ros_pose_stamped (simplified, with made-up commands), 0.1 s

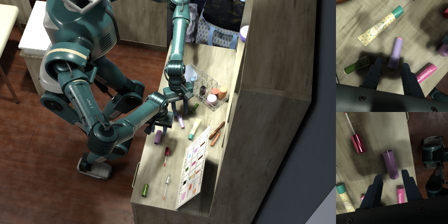R 365 -235 47, 1 0 -100, -100 3 -1, 36. L 432 -131 45, 17 -30 -94, -88 -47 -1, 35. Base. Camera 556 -1139 1722, -9 51 -86, 98 18 1
right_pose: {position: {x: 0.3647, y: -0.2354, z: 0.0473}, orientation: {x: -0.697, y: 0.717, z: -0.002, w: 0.003}}
right_gripper: {position: 0.0361}
left_pose: {position: {x: 0.4325, y: -0.1313, z: 0.0447}, orientation: {x: 0.843, y: -0.509, z: 0.151, w: 0.085}}
left_gripper: {position: 0.0354}
base: {forward: 0.0000, left: 0.0000, turn_left: 0.000}

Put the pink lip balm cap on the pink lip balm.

right_pose: {position: {x: 0.3637, y: -0.2344, z: 0.0363}, orientation: {x: -0.703, y: 0.711, z: -0.002, w: 0.003}}
left_pose: {position: {x: 0.4297, y: -0.1373, z: 0.0408}, orientation: {x: 0.837, y: -0.520, z: 0.143, w: 0.086}}
base: {forward: 0.0000, left: 0.0001, turn_left: 0.000}
